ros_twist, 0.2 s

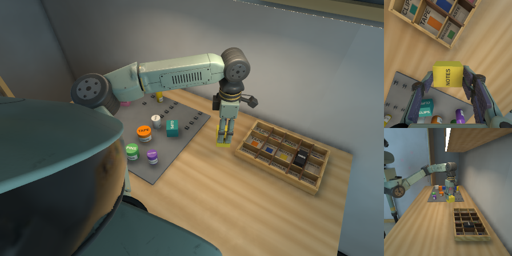R 675 -87 124, -1 1 -100, -95 -30 1, 60. Base. Camera 143 -173 677, 65 25 -71, 35 -94 0

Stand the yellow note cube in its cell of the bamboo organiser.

twist: {linear: {x: 0.065, y: -0.232, z: 0.002}, angular: {x: -0.02, y: -0.02, z: -0.56}}
gripper: {position: 0.052}
cmd_vel: {linear: {x: 0.000, y: 0.000}, angular: {z: 0.00}}
